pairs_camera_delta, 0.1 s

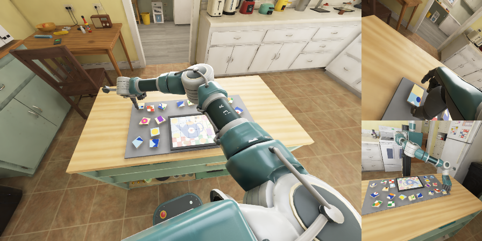R -254 -108 730, -1 60 80, -2 -80 60, 40, tips 15 9 124, 16 85 125, 6 43 74, -10 40 66, -21 39 60. Base. Camera 580, 0 -58 -81

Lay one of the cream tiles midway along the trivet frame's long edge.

position x=+2 y=+3 z=+5 rotation rx=+0.9 ry=+0.0 rz=+0.0 thumb thumb_x=+0 thumb_y=+1 thumb_z=+0 index index_x=+0 index_y=-1 index_z=+0 middle middle_x=+0 middle_y=+0 middle_z=+0 ring ring_x=+0 ring_y=+0 ring_z=+0 little little_x=+0 little_y=-1 little_z=+0 | base forward=+0 left=+0 turn_left=+0.0
